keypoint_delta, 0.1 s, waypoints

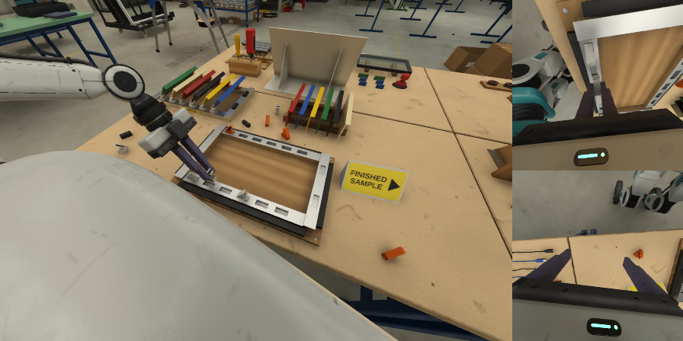R 470 303 -13, 0 100 0, -82 0 57, 128. L -137 383 293, 47 86 -19, 38 0 93, 15. Base. Head 35 52. Camera 471, 0 79 62, 100 0 0

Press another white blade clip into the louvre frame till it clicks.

R500500501 L493515497494500486505500514 B500500500
